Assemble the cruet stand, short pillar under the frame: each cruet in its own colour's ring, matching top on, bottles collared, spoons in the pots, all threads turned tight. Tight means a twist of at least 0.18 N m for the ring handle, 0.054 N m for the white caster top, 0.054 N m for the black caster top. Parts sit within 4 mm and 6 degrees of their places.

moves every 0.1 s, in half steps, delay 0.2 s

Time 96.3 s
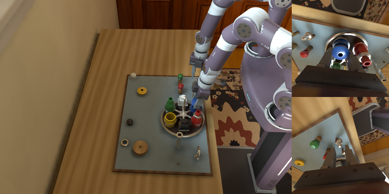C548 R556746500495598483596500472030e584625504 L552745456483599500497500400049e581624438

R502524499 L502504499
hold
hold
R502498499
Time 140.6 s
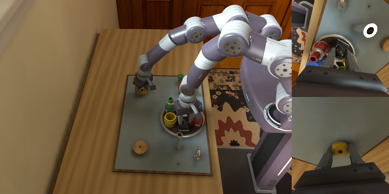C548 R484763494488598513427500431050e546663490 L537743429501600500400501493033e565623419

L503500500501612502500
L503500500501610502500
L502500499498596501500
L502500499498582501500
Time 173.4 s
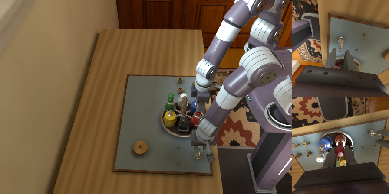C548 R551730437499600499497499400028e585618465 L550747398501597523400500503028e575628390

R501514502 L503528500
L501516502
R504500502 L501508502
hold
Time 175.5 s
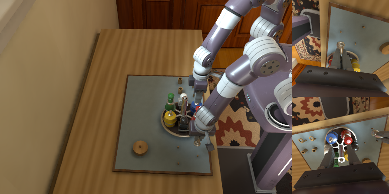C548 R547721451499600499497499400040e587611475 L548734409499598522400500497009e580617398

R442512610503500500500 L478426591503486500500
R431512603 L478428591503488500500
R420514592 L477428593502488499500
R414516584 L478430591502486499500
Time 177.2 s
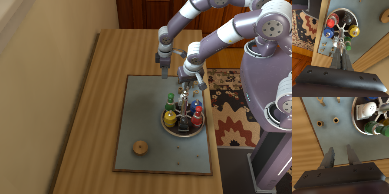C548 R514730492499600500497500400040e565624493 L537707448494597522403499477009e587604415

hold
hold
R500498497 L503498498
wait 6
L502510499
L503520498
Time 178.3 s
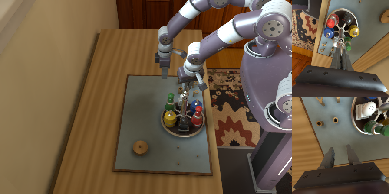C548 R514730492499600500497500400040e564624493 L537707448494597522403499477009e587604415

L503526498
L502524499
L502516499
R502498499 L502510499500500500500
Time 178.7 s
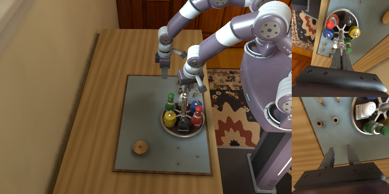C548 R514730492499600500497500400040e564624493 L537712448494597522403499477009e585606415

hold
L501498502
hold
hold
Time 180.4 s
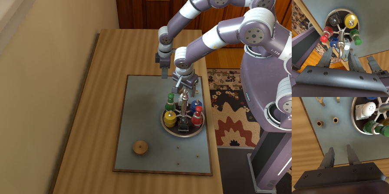C548 R514730492499600500497500400040e565624493 L538714448515597518421500562056e577612418

L549506510484498512500
L559504509481486515500
L554500503482474512500
L537500483485470510500
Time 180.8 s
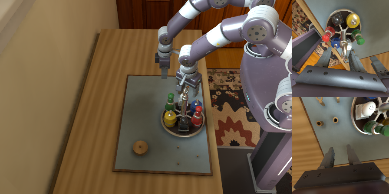C548 R514730492499600500497500400040e565624493 L544715449509599511420500560056e584609420

L523500464485468507500
L504498451491468505500
L487498449497468500500
L471498457500466500500
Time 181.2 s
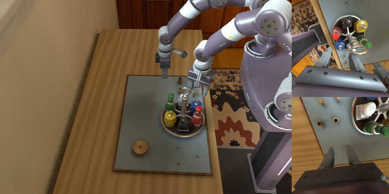C548 R514730492499600500497500400040e564624493 L551715445501600500409500541056e590606419

L462498474500468500500
L460498501500468500500
L464500526500468500500
L476500550498468501500
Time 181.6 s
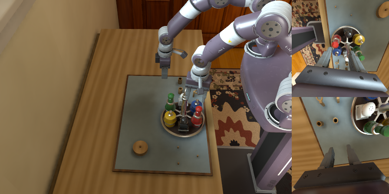C548 R514729492499600500497500400040e564624493 L545715438501600501402501519055e585607417

L488498566498468501500
L503498572501468502500
L518498565501468502500
L531498545503468500500
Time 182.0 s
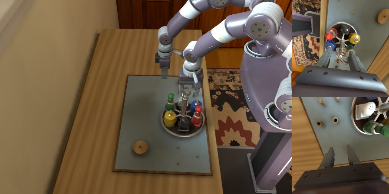C548 R514730492499600500497500400040e565624493 L540715449501600499400501495056e582610424

L540498524502468499500
L543498496502470499500
L540498473500470500500
L531498455500468500500
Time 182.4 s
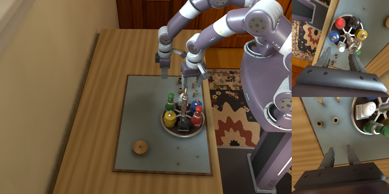C548 R514730492499600500497500400040e565624493 L546715457501600500404500472056e586609426

L518500445502468499500
L495498453502468499500
L478498463500468500500
L460500486498468501500
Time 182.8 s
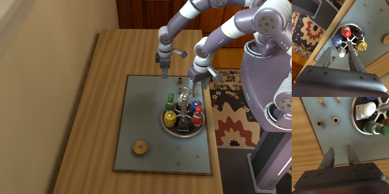C548 R514730492499600500497500400040e565624493 L551715448500600501413501451055e589606421

L447500507500468500500
L444500529500468500500
L449498546500468500500
L464498554498468501500
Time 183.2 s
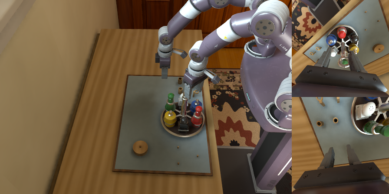C548 R514730492499600500497500400040e564624493 L542715447501600501427501431056e582609422

L482498555500468500500
L506498549501468502500
L527498534501470502500
L544498513501470502500
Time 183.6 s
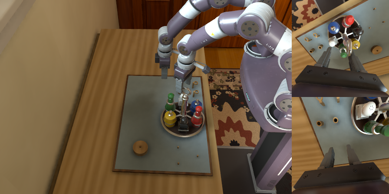C548 R514730492499600500497500400040e565624493 L535715458501600500446501416056e579613428

L552498494501468502500
L550498476502468499500
L538498464502468499500
L513498459500468500500
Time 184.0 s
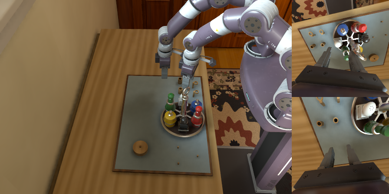C548 R514730492499600500497500400040e565624493 L543715460500600500466500406056e584610428

L492500458500468500500
L466500463499468498500
L446498474499468498500
L433498490500468500500
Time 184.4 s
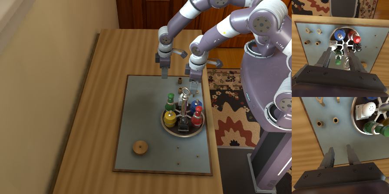C548 R514730492499600500497500400040e564624493 L545715452500600501490501401055e584609424

L431498504501470502500
L444500519500468503500
L464498532500468503500
L491498540501470502500
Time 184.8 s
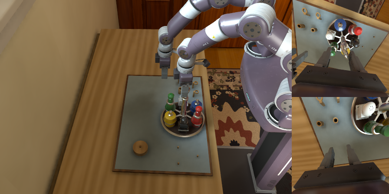C548 R514730492499600500497500400040e565624493 L531715451501600501513501401056e576613425

L514498543501470502500
L535498534500468500500
L549498523500468500500
L552498504500468500500
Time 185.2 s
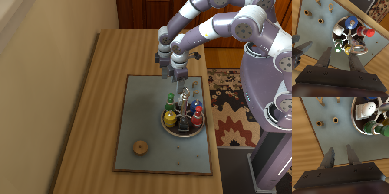C548 R514730492499600500497500400040e565624493 L529715459500600500536500407056e576615429

L544498488501468502500
L528498468502468499500
L508498453502468499500
L485498443500468500500
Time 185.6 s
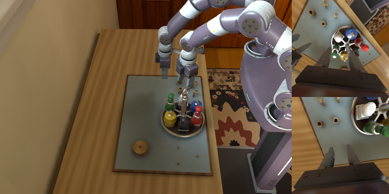C548 R514730492499600500497500400040e565624493 L539715459499600500557501418055e581611427

L465498441500468500500
L450498450499468498500
L453500466500472500500
L493500491498482501500
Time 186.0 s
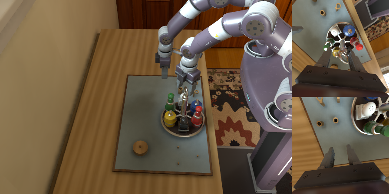C548 R514730492499600500497500400040e565624493 L534715448500600501575501433056e578611422

L535498508
L547496514
L535496508
L515498503
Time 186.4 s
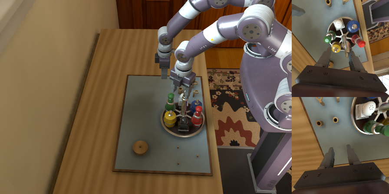C548 R514730492499600500497500400040e565624493 L534715447500600500582500442056e580610422

hold
hold
hold
L504498499500500500460
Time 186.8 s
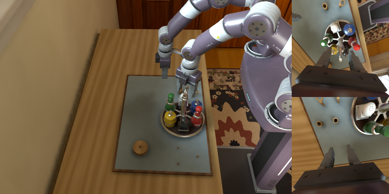C548 R514730492499600500497500400040e564624493 L537715447499600500581500442056e581610422

L504498499500500500460
L502498499500500500466
hold
L501502502500502500500
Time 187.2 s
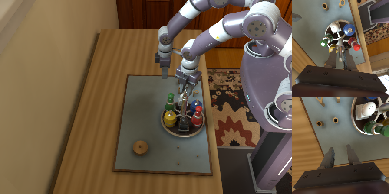C548 R514730492499600500497500400040e565624493 L537715447499600500581500442010e581610422

L501502502500516500500
L501502502500534500497
L501502502500558500497
L501502502500578500497
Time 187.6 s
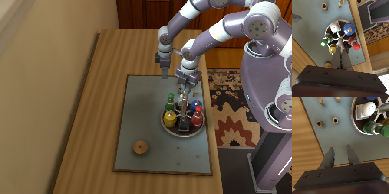C548 R514730492499600500497500400040e564624493 L537715447500600500577500436009e581610422

L501502502500596500497
L501502502500606500497
L503502500500610500497
L503502500500612500497
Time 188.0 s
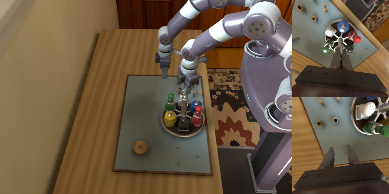C548 R514730492499600500497500400040e564624493 L537715447500600500528501404009e581610422

L503502500500612500497
L501502502498614501497
L501502502498612501497
L501502502500610500500
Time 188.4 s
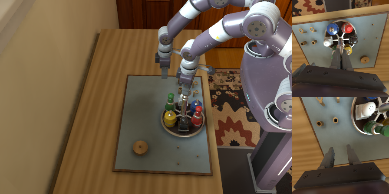C548 R514730492499600500497500400040e565624493 L537715447501600501450501413009e581610422

L501502502500598500497
L501502502500582500497
L501502502500566500497
L501502502500550500497
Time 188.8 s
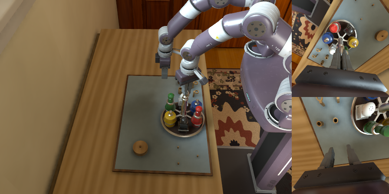C548 R514730492499600500497500400040e564624493 L537715447501600500405501470009e580610422

L501502502500538500497
L501502502501526502497
L501502502500516503500
hold
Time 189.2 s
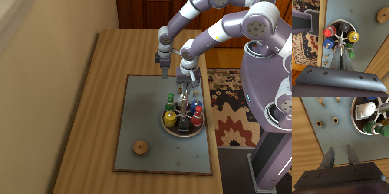C548 R514730492499600500497500400040e564624493 L537715447501600500400501503009e580610422

L503502500500504500500
hold
L503498500500500500500
hold
hold
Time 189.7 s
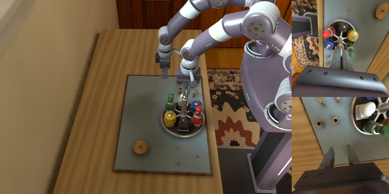C548 R514730492499600500497500400040e565624493 L537715447500600500400500506009e581609422

L503498500500500500497
L503498500500500500497
L503498500500500500497
L503498500500500500497
L503498500500500500497
L503498500500500500523
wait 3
